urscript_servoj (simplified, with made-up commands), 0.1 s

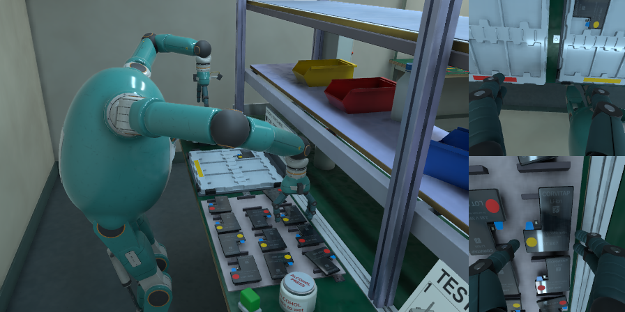R joints 90 73 -97 93 97 -63 36, 489 -341 27, 3 0 -100, 100 0 3, 86, tips 0 -53 145, 12 51 147, -12 51 147. L joints 82 100 -56 132 -71 90 -36, 315 318 211, 0 1 -100, 0 -100 -1, 126, tips 0 75 145, 12 -74 147, -12 -74 147. Torso joints 475. Base. Camera 48 -1344 709, 22 89 -40, 97 -23 1
right: servoj([1.5632, 1.2824, -1.6894, 1.6287, 1.6860, -1.1022, 0.6360])
right: rq_move(80)
right: set_thumb([0.000, -0.053, 0.145])
right: set_index([0.012, 0.051, 0.147])
right: set_middle([-0.012, 0.051, 0.147])
left: servoj([1.4232, 1.7501, -0.9803, 2.3109, -1.2403, 1.5712, -0.6354])
left: rq_move(0)
left: set_thumb([0.000, 0.075, 0.145])
left: set_index([0.012, -0.074, 0.147])
left: set_middle([-0.012, -0.074, 0.147])
set_torso([0.475])
set_base([0.000, 0.000, 0.0000])

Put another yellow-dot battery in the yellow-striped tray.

right: servoj([1.5528, 1.2734, -1.6905, 1.6228, 1.6785, -1.0911, 0.6395])
right: set_thumb([0.000, -0.052, 0.145])
right: set_middle([-0.012, 0.051, 0.146])
left: set_thumb([0.000, 0.075, 0.146])
left: set_index([0.012, -0.073, 0.147])
left: set_middle([-0.012, -0.073, 0.147])
